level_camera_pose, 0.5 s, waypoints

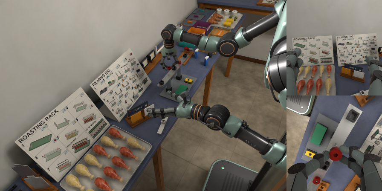R 79 778 1037, -1 100 -1, -100 -1 7, 17, tips 0 -17 145, 12 18 146, -12 16 146. L 7 617 586, -81 18 56, 59 11 80, 126, tips 0 75 145, 12 -74 147, -12 -74 147. Base. Camera 1000, -8 69 72, 99 11 0
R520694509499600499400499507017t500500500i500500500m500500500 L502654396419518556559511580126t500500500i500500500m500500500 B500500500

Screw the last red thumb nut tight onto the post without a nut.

R519694511498600500400498507001t500513495i500488496m500490497 L501654397419518556559511580126
